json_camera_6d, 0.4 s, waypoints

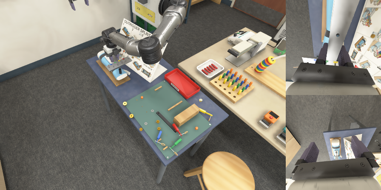R -442 -633 1205, 1 60 80, 76 -52 38, 94. L -190 -246 1132, 0 60 80, 82 -47 34, 32. Base. Camera 927, -1 -60 -80
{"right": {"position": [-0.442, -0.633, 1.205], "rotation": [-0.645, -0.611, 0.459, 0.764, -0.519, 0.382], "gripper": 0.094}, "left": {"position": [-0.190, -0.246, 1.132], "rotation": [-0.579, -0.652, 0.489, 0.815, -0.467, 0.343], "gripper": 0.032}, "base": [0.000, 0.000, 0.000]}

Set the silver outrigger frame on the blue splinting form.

{"right": {"position": [-0.442, -0.633, 1.205], "rotation": [-0.645, -0.611, 0.460, 0.765, -0.519, 0.382], "gripper": 0.094}, "left": {"position": [-0.189, -0.236, 1.143], "rotation": [-0.578, -0.653, 0.490, 0.816, -0.465, 0.343], "gripper": 0.000}, "base": [0.000, 0.000, 0.000]}
